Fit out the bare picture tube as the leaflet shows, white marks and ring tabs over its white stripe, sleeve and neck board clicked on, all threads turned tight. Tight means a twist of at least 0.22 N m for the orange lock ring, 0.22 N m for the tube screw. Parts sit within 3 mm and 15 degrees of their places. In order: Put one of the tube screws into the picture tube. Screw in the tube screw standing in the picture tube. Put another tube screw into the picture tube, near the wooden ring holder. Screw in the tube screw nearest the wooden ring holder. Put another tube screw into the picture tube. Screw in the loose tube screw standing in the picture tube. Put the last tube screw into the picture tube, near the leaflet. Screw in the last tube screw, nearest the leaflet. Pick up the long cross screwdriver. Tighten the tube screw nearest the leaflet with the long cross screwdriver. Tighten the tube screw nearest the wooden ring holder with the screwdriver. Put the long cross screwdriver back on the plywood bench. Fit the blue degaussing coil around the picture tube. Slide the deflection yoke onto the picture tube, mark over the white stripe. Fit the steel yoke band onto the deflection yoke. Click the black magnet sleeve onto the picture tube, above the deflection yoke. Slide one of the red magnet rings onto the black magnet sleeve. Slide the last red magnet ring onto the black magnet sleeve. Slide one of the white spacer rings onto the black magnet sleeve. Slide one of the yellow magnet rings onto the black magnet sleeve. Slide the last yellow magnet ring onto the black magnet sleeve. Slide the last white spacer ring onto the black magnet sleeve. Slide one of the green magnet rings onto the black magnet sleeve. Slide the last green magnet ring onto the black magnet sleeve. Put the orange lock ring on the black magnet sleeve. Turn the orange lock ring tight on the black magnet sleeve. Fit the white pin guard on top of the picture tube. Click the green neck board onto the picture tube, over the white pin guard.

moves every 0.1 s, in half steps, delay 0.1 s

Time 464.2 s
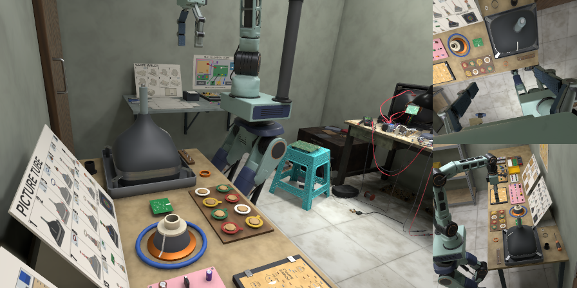C520 R477504489500600500454500589138e529430561

hold
E500492
E500472
E500442
E500411
E500383
E475387
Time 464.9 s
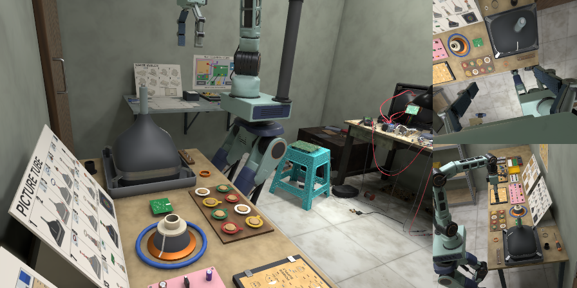C520 R477504489500600500454500589138e529430561

E424425
E424505
E448570
E479601
E493595
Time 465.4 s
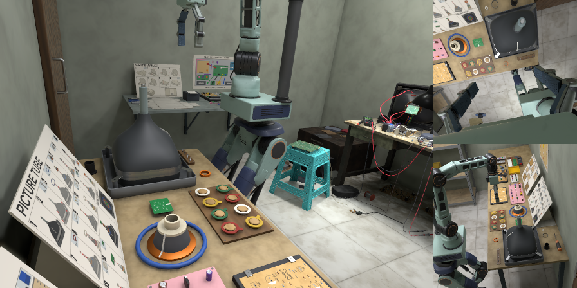C520 R477504489500600500454500589138e529430561

E498570
hold
hold
hold
hold
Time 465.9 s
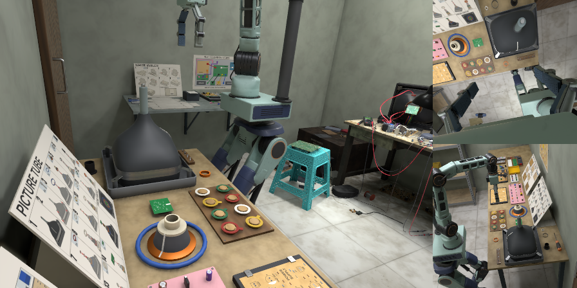C520 R477504489500600500454500589138e529430561

hold
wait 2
B498502500
B491507500
B481515500
B475520500
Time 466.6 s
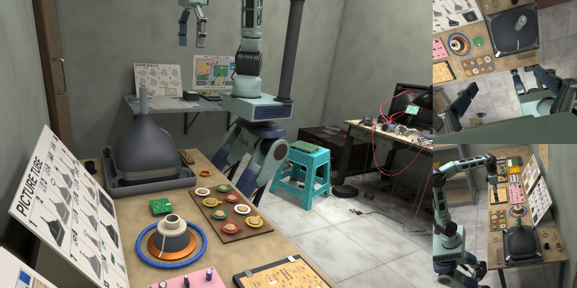C520 R480504488500600500454500589138e531430560

B476519500
B483513499
hold
hold
hold
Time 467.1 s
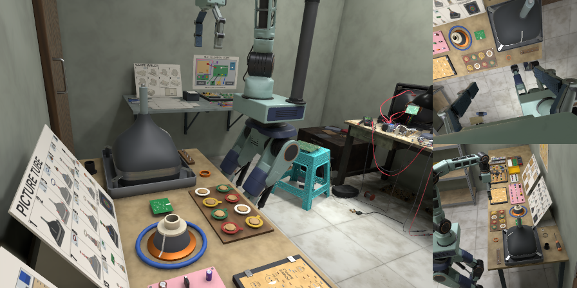C520 R492504486499600500454500589138e543430558

hold
hold
hold
R488520510500498500500
R476542521500494500500
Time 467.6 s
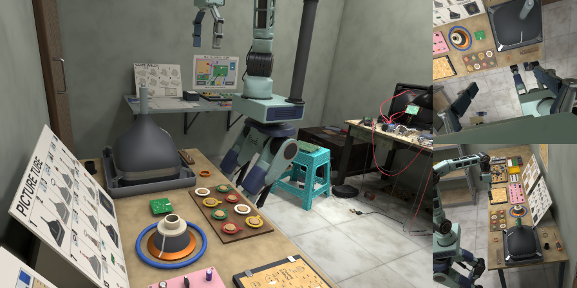C520 R491505486500600500454500589138e543430558

R465562534500490500500
R459576542500488500500
R458586548500488500500
R461586550500488500460
R465586552500488500460
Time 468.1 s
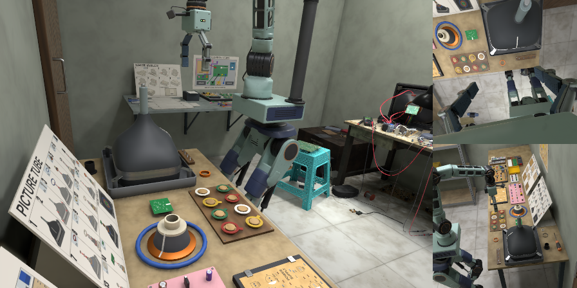C520 R480525497500600500445500584138e541430557

R468586553499488502460
R470588554499488502460
R474588556500488500460
R475588557502488501460
R480588557499488502460
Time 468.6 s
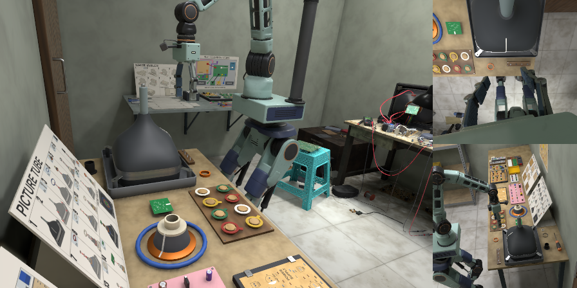C520 R472549512501600500436501577076e535432552

R484588559499488502460
R485588560499488502464
R488588559502486501500
R492588561502486501500
R494588560499488502500
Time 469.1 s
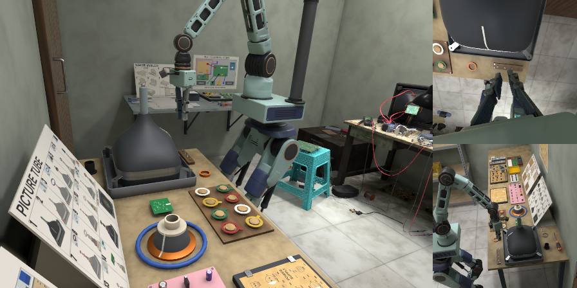C520 R468574529501600500427500568018e523436545

R498586562499488502500
R503584560500488500500
R504576554500490500500
R503560542499492502500
R503538526499494502500
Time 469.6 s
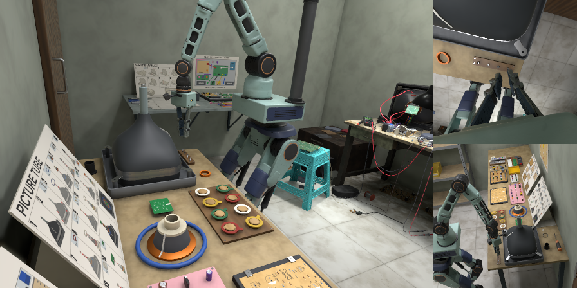C520 R467597545501600500420501560018e503445546

R505520512
hold
hold
hold
R496516500
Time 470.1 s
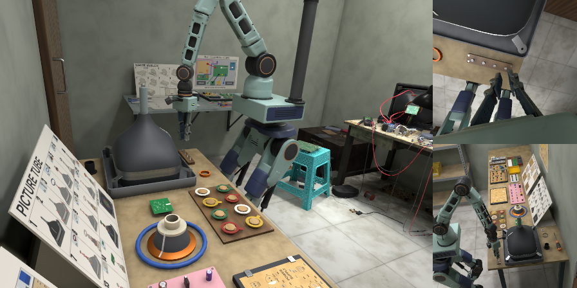C520 R468601547500600500419500558018e497448548

R492534498
R493544496
R495544497
R498538499
R500530500
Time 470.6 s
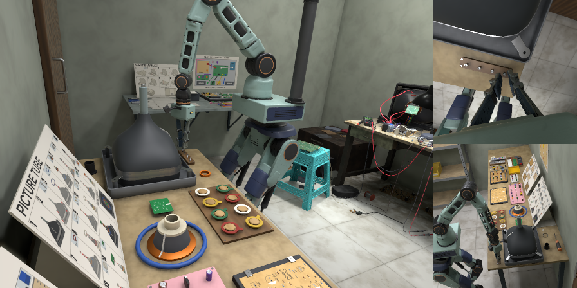C520 R467611547500600500419500558018e489455548

R500516500
hold
hold
R500500500500500500488
hold
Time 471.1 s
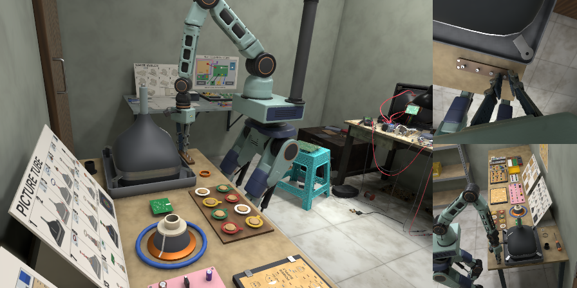C520 R467614547500600500419500558018e486458548

hold
hold
hold
hold
R500478500500496500500
R497456501500492500500
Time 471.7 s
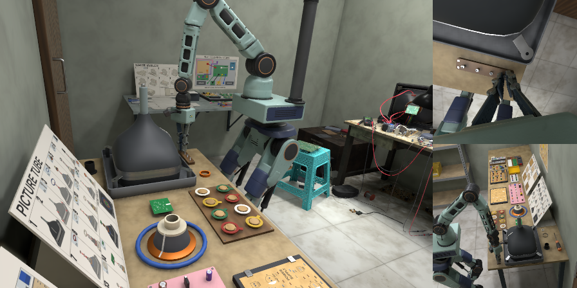C520 R467614547500600500419500558008e486458548

R489444499500480500500e548460489
R479442498502470501500e545466491
R467446494500466500500e536472500
R459452497500466500500e523480507
R451458495501464498500
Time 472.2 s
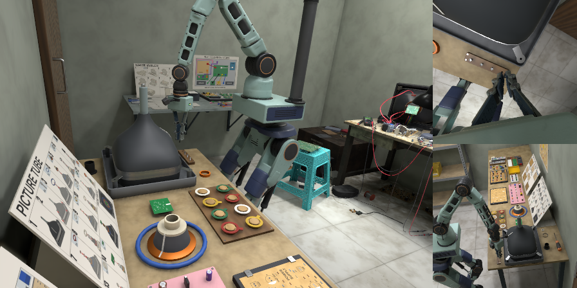C520 R462600546500600500408500540008e497449548

R448464496501466498500
R454480497500472500500
R465494498499478502500
R481502497500488500500
hold
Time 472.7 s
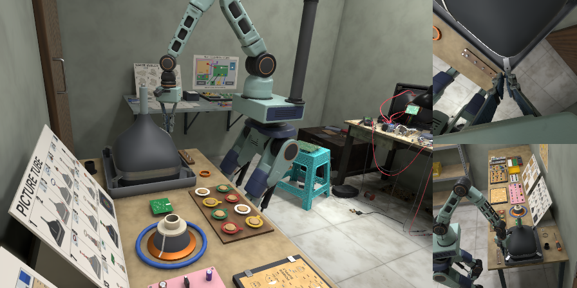C520 R450592545500600500401500512008e497448550

R500500500
R500500500499500502500
R500500500
hold
R500502500
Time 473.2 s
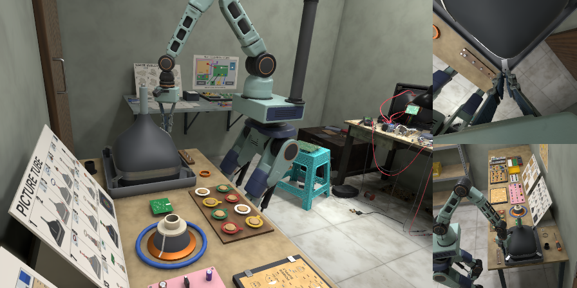C520 R449592545500600500401500510008e496448550

R498516499
R496528498
R496530498
R496526498
R498520499
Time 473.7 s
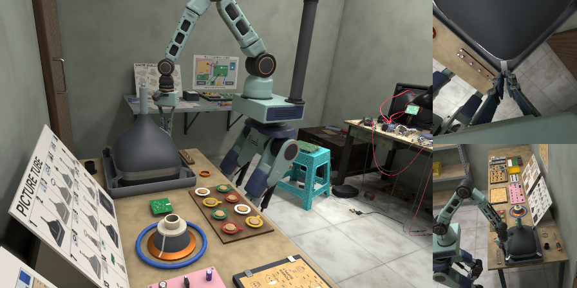C520 R449597545500600500401500511008e493451550

R500514500
R500508500
R500502500
hold
hold
R502504501
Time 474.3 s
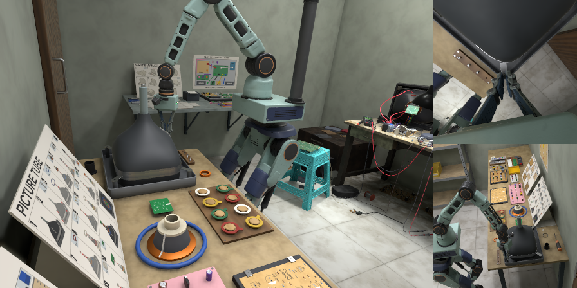C520 R449600545500600500401500511008e491453549

R502508501
R500510500
R500508500500500500507
hold
hold
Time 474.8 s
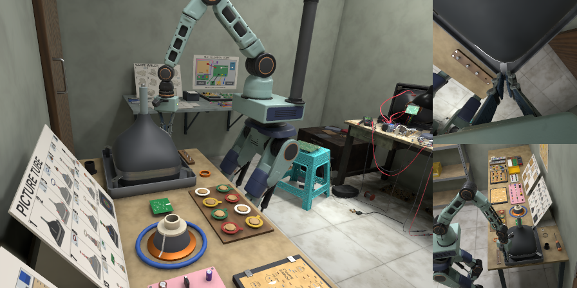C520 R449602545500600500401500511011e489455549

hold
hold
R500504500
R500506500
R498506499
hold
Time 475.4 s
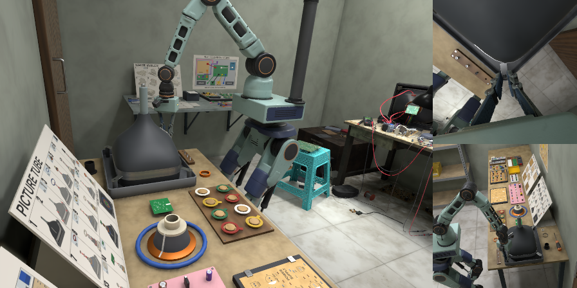C520 R449603545500600500401500511015e489455549

hold
R500500500500500500493
R500498500500508500500
R500498500500546500492
R500498500500586500500
R501498498502606501500
